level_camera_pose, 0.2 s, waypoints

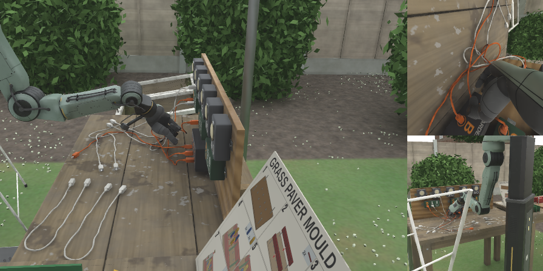R -77 565 1282, 74 64 -20, -4 34 94, 15, tips 22 32 129, 23 80 130, 8 52 89, -13 48 80. Base. Camera 613, 1 38 92, 100 -3 0
R481641570574564480496534594015t500500500i500500500m500500500r500500500 B500500500

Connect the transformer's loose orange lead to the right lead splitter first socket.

R474639570571564471510532594015
